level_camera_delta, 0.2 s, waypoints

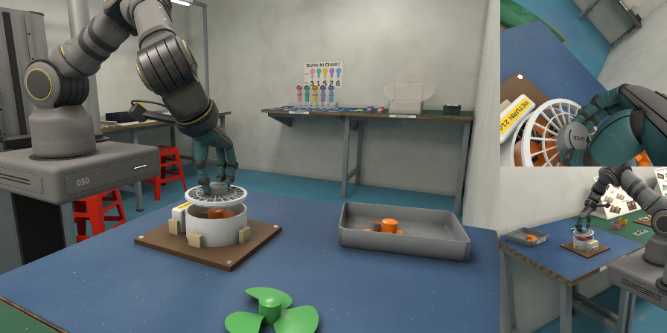R -59 166 585, 0 100 0, 55 0 83, 28, tips 13 18 104, 20 58 105, 6 60 105. Base. Camera 1064, 0 23 97, 100 1 0

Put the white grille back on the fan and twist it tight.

R500501501500500500485t502521494i499491498m500490496
